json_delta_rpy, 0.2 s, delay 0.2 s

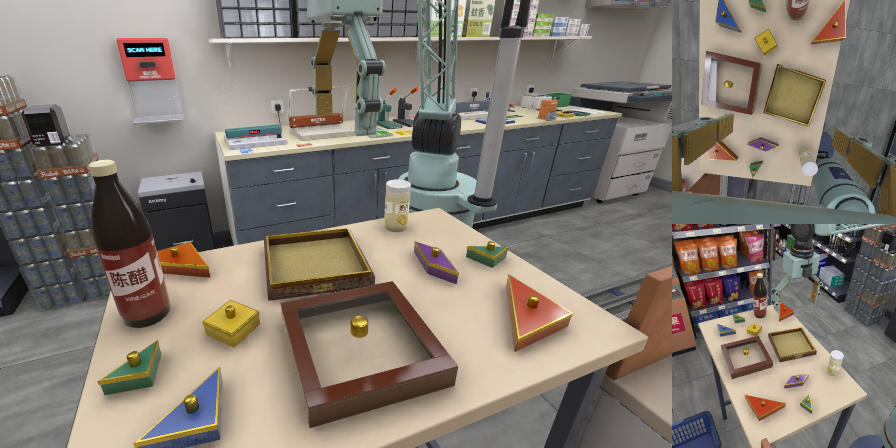R 570 457 299, 1 0 -100, 0 -100 0, 176. Base. Camera 816 1059 425, -32 -84 -44, -93 37 -1

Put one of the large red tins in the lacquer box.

{"base": {"forward": 17.6, "left": 0.0, "turn_left": 0.0}}
